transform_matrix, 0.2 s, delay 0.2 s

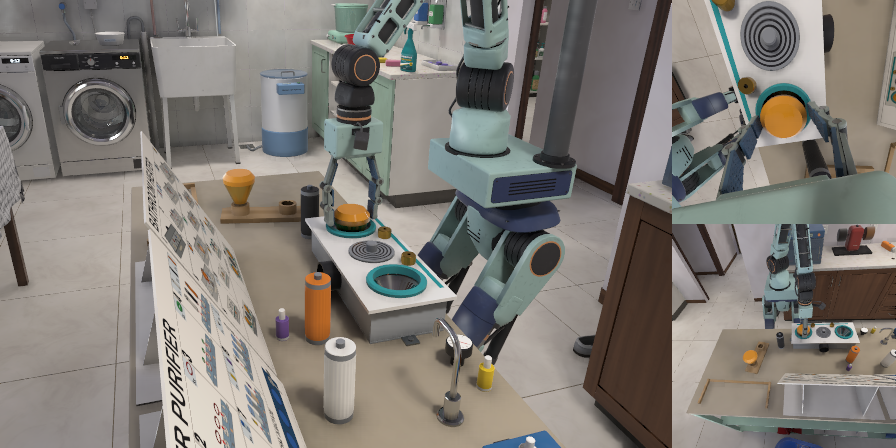R 394 150 925, 0 0 -100, 100 9 0, 80. Base. Camera 753 1117 1361, -29 -86 -41, -95 31 2
matrix: -0.089 0.996 -0.002 0.394 0.996 0.089 0.002 0.150 0.002 -0.002 -1.000 0.925; gripper: 0.080
base: 0.000 0.000 0.000

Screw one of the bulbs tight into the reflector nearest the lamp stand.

matrix: -0.533 0.846 0.004 0.394 0.846 0.533 0.005 0.150 0.002 0.006 -1.000 0.925; gripper: 0.066
